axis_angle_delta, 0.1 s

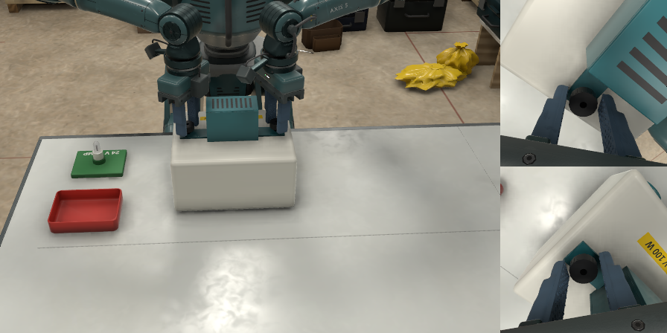R 467 -93 149, 0 0 -100, -85 53 0, 33. L 467 83 149, 1 -1 -100, -90 -43 0, 33. Base. Camera 1488 -36 790, -81 5 -59, 6 100 0

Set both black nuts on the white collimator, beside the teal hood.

right position: 0.0 0.0 0.0; rotation: 0.00 0.00 -1.00 27.1
left position: 0.0 0.0 0.0; rotation: 0.02 -0.01 -1.00 27.1
base: 0.0 0.0 0.0
